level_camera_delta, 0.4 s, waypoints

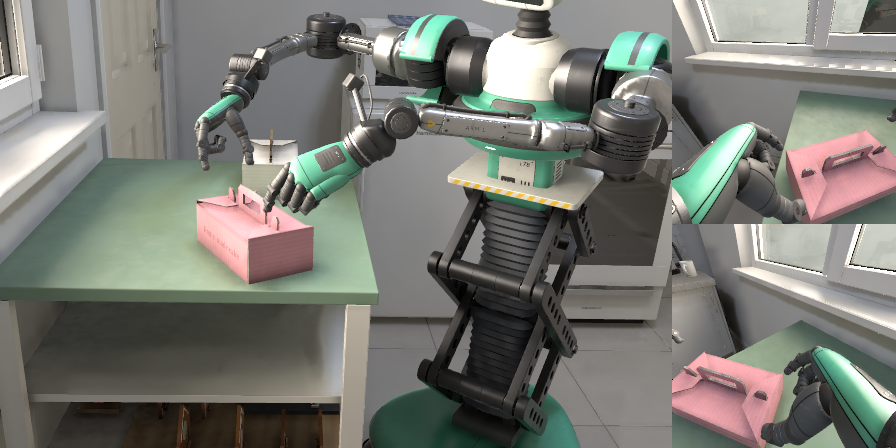R -189 366 1271, 30 83 -48, -84 -1 -54, 49, tips 16 3 125, 15 91 126, 7 43 74, -10 40 66, -22 39 59. L -54 367 1056, -32 82 47, 83 1 55, 49, tips 15 -3 124, 15 -91 125, 6 -43 74, -10 -40 66, -22 -39 60. Base. Camera 506, 1 36 93, 100 -4 0

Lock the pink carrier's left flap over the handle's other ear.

R502472531522500514501t500499500i500500500m500500499r500500500l500500500 L529472489477500485501t500500500i500500500m500500500r500500500l500500501 B500500500
